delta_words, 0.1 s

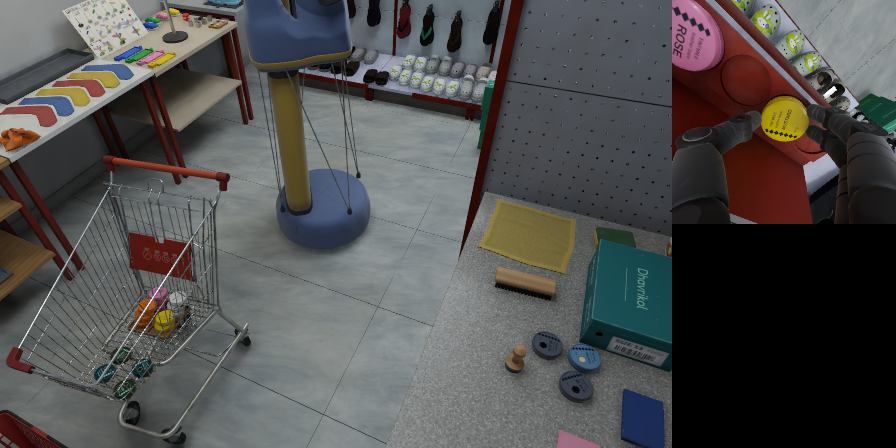R 896 751 1658, 11 99 3, -24 0 97, 59, tips 0 -41 176, 15 39 178, -15 42 178. Base. Camera 1893, -3 69 72, 100 5 0

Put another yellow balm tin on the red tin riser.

R down 3 tipaway 0 close 15t500512497i500490498m500489498
